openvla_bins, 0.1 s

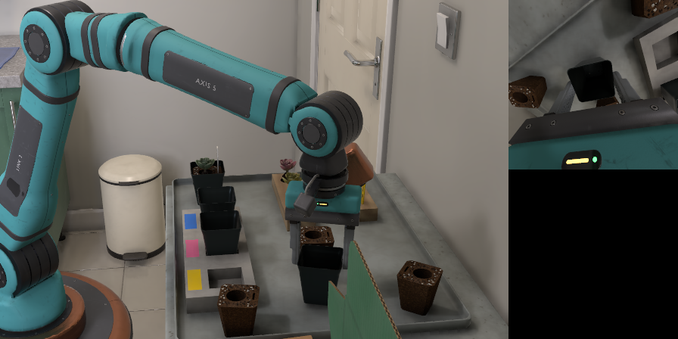R 105 139 1084, 0 91 41, -98 -7 17, 68. Camera 651, -1 -91 -41

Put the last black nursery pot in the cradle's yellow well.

119 118 125 128 125 126 157
